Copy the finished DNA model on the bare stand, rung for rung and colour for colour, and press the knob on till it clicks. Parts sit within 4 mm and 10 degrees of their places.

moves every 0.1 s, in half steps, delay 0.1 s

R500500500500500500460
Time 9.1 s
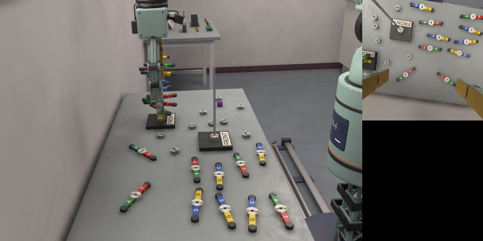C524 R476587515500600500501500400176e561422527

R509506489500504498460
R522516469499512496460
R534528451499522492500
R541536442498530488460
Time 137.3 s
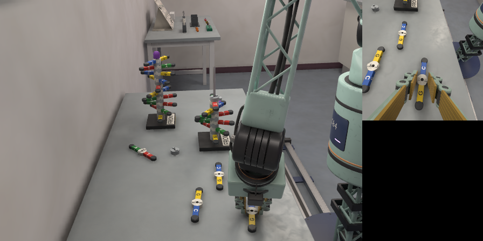C524 R538650449510584554599500483031e561470437

hold
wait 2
R501478504500508500500
R499456510500518500500
R496444519498528500500
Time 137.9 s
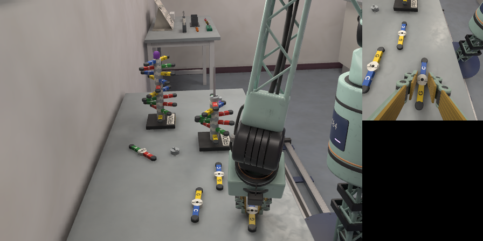C524 R538649449510584554598500481030e561469438

R495446525500536500500
R496448531502540498500
R494450531502542498500
R495450535502542498500
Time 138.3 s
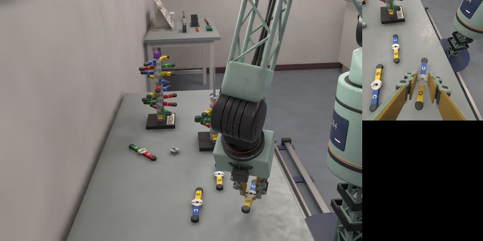C524 R538637454521585549591501459030e559460449

R493450539502540498500
R494446545500540498500
R492444549500540498500
R489440556500540498500
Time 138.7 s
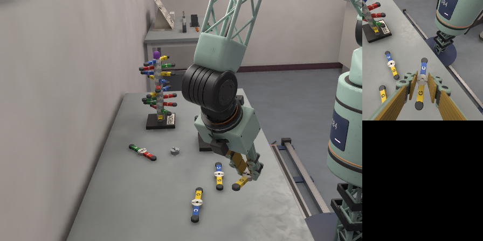C524 R536627462535585541576500435030e554453463

R488436562502540498500
R489432572501540496500
R488430578502540498500
R485430587502540498500
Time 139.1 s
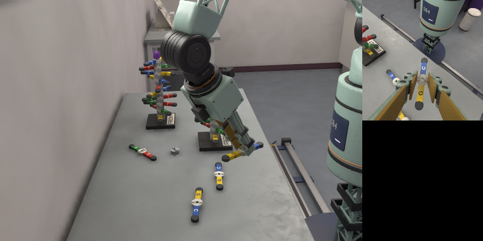C524 R534614474545585528554499416030e552443482

R486430591502538498500
R484434593504538497500
R484438591504538497500
R484442591503538496500
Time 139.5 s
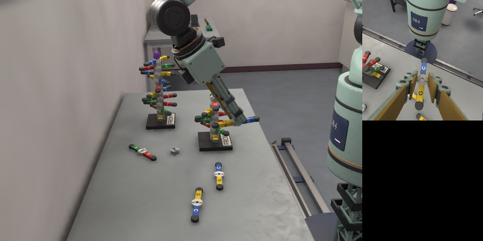C524 R531599493551585513527499404030e554432504

R486448589501538496500
R487454586502538498500
R489458582502538498500
R488462578504538497500
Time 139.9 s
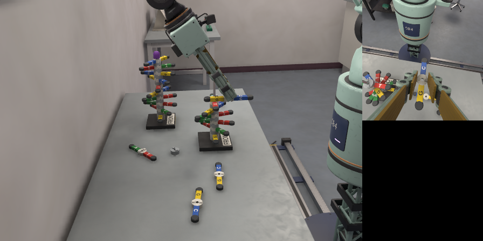C524 R528588511554584498498498400030e557426524

R488464576504538499500
R490470574502538500500
R491470570502538500500
R491474566502540498500
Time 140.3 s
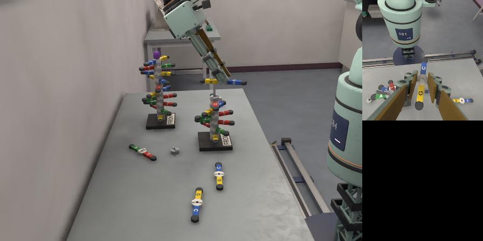C524 R526580527551584483470499405030e561422540

R490478564502540498500
R492482564502538500500
R492482562502538500500
R494484557502538500500
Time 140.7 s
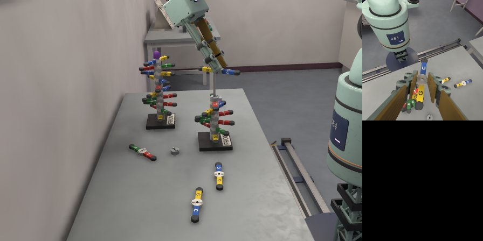C524 R524576540545584469444499417030e566419554

R493488555500538500500
R494494549500534500500
R495498539502528500500
R497504523502516500500
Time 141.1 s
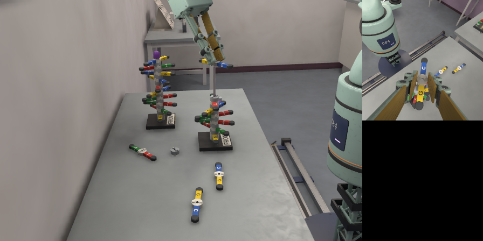C524 R522573552535583457424499435030e571417564

R499506510502506500500
R498504502502502500500
hold
hold
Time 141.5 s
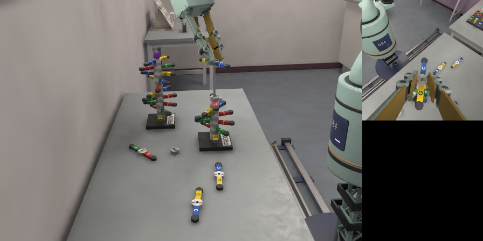C524 R522574555532584455419500442030e572417567

hold
R500502500
R502508500
R502512500
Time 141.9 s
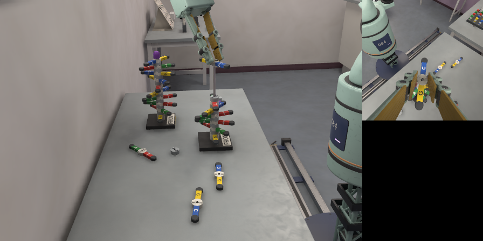C524 R522574555532584456419500442030e572417567

R500512500
R500510500
R500512500
R500512500
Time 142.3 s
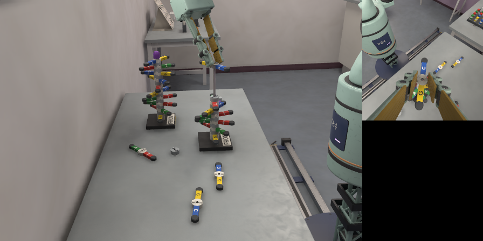C524 R522577555532584456419500442030e571418568

hold
hold
hold
R500528500
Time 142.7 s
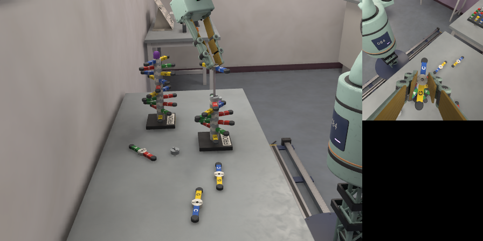C524 R522578555532584456419500442030e570419568

R500560500
R500584500
R500586500
R500576500
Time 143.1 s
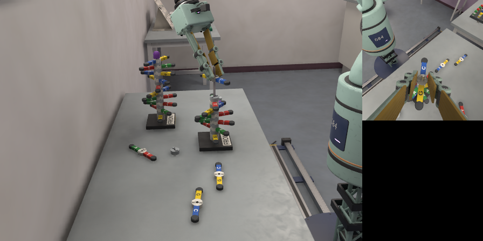C524 R522590555533583455419500442030e563424570

R500564500
R502544500
R500528500
R500514500
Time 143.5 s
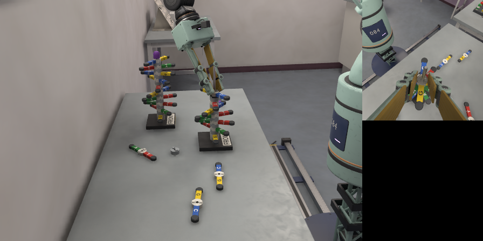C524 R522602555532583455419500442030e554431573

hold
hold
R500500500
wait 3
R500500500500500500519
hold
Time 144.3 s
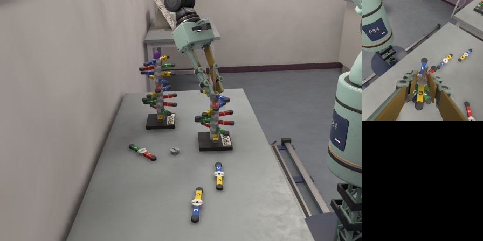C524 R522603555532584455419500442030e554432573

hold
hold
hold
hold
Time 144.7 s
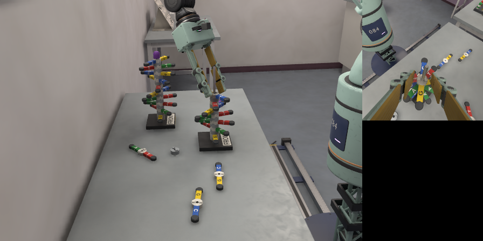C524 R522603555532584455419500442050e554432573

R495492507
R485474524500502500500
R474460544500504500500
R470460561500508500500
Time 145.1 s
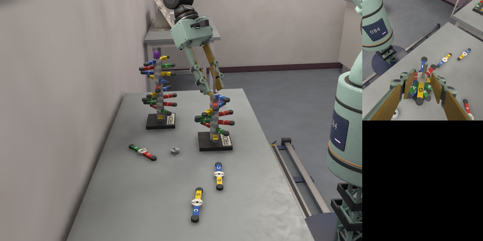C524 R520600558531584455418500442050e555431574

R467476571500512500500
R472500576500516500500
R482526579500518500500
R492556580500520500500
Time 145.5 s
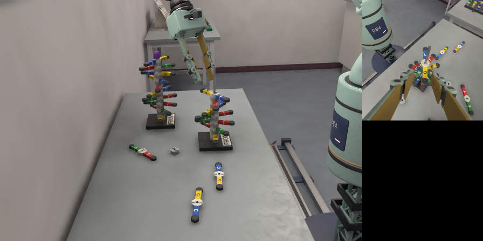C524 R514596572527584453413500450050e558431582

R506578576500518500500
R517594566500512500500
R527600553502508502500
R534602542
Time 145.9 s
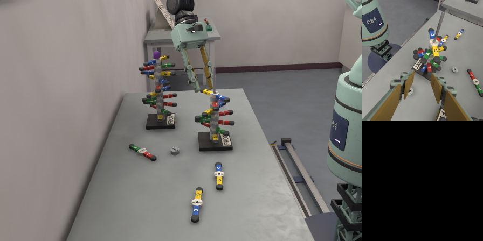C524 R516612587522583448409500460050e553442597

R535604534
R529598524
R522586517504502499500
R511566511504504499500
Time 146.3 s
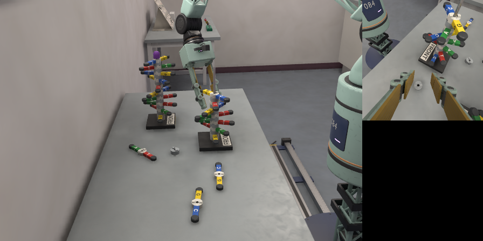C524 R522633593521583448408499461050e547455609

R505544505
R502520502
R500504500504500501500
hold
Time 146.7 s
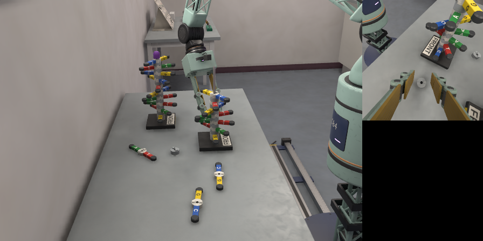C524 R523641594521583448407500463050e544462613

R500498500
R500510502
R500530502
R498544502
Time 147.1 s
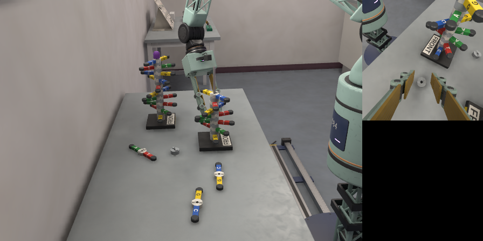C524 R523642595520584449407500463050e544461613

R498542502
R500530500
R500514500
R500504500
